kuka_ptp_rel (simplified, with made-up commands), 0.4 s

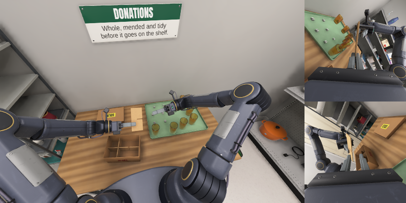R joints 44 44 28 101 38 67 -80, 444 -143 249, 1 98 -20, 60 -16 -78, 26. L joints 13 42 12 116 67 52 -98, 406 -7 238, 1 -97 -26, -60 -21 77, 2. Torso joints 587. Base. Head -15 47. Camera 50 -22 800, 65 -18 -74, -26 -96 0

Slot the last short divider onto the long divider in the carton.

R: PTP_REL {A1 -7.02, A2 -5.53, A3 -5.15, A4 1.89, A5 -7.49, A6 -9.08, A7 7.15}
L: PTP_REL {A1 -8.67, A2 -8.00, A3 -5.28, A4 3.84, A5 -8.11, A6 -10.23, A7 12.74}
L: GRIP(0.0)
